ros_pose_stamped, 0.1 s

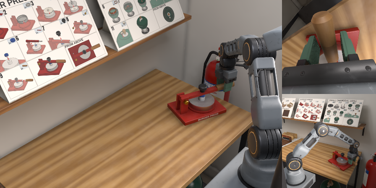R 439 -348 91, 0 0 -100, -93 37 0, 44. Base. Camera -263 987 1068, 55 -60 -57, -74 -68 0
pose: {position: {x: 0.4390, y: -0.3475, z: 0.0912}, orientation: {x: -0.562, y: 0.827, z: 0.001, w: 0.001}}
gripper: {position: 0.0439}
base: {forward: 0.0000, left: 0.0000, turn_left: 0.000}

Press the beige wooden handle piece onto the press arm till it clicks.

pose: {position: {x: 0.4390, y: -0.3475, z: 0.0987}, orientation: {x: -0.562, y: 0.827, z: 0.001, w: 0.001}}
base: {forward: 0.0000, left: 0.0000, turn_left: 0.001}
